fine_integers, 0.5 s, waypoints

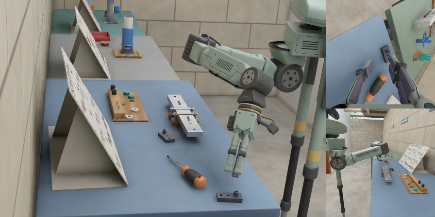R 425 614 58, 18 57 -80, 23 77 60, 44. Base. Camera 572 1896 681, 4 -94 -35, -100 -6 7
42460,61450,5778,4187,28601,9467,4385,0,0,0

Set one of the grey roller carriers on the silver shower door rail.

43669,66609,4051,-37,30927,1957,4386,1,1,1
